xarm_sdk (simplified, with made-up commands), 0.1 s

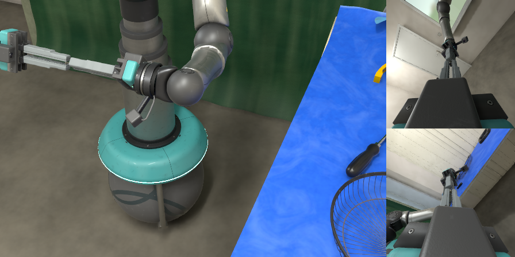R 418 42 210, 0 100 0, 40 0 -92, 6. L 417 75 211, 1 -100 -1, -59 0 -81, 6. Camera 1119 605 823, -68 -28 -68, -36 93 -2
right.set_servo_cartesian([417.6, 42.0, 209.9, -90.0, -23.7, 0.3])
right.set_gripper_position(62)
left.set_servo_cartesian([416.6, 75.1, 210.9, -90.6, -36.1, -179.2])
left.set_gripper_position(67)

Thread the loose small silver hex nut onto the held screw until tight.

right.set_servo_cartesian([418.4, 42.8, 209.0, -90.3, -11.7, 0.4])
right.set_gripper_position(0)
left.set_servo_cartesian([416.1, 74.5, 209.8, -90.4, -23.9, -179.3])
left.set_gripper_position(4)
